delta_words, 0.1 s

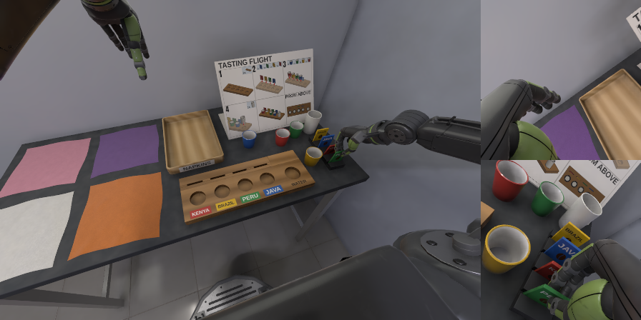R 357 480 438, 1 100 0, -23 0 97, 0, tips 15 39 124, 24 54 125, 6 54 125, -10 42 57, -22 42 51. L -226 180 444, 0 100 0, 31 0 -95, 96, tips 15 12 123, 21 -106 124, 4 -106 125, -13 -107 122, -28 -104 102. Base. Head -18 50. Camera 552, 0 77 64, 100 0 0

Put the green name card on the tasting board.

R up 14 close 1t502515495i497493497m500492496r499501499l500500500 L right 0 B500500500
